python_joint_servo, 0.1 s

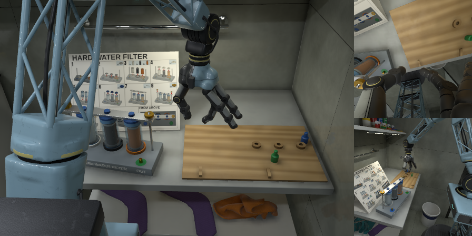R joints 11 24 -16 110 8 52 78, 590 -238 189, -8 3 -100, -33 -94 0, 35, tips 0 -30 176, 30 124 157, 0 28 178, -30 124 157. Torso joints 466. Base. Camera -258 -244 780, 81 7 -58, 6 -100 -3
arm.servo_j([0.193, 0.420, -0.279, 1.914, 0.133, 0.912, 1.367])
arm.gripper.move(0.035)
arm.move_thumb(0.000, -0.030, 0.176)
arm.move_index(0.030, 0.124, 0.157)
arm.move_middle(0.000, 0.028, 0.178)
arm.move_ring(-0.030, 0.124, 0.157)
torso.move(0.466)
base.move(0.000, 0.000, 0.000)

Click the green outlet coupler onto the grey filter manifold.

arm.servo_j([0.316, 0.484, -0.209, 1.858, 0.052, 0.901, 1.037])
arm.move_thumb(0.000, -0.031, 0.176)
arm.move_index(0.030, 0.125, 0.157)
arm.move_middle(0.000, 0.027, 0.178)
torso.move(0.467)
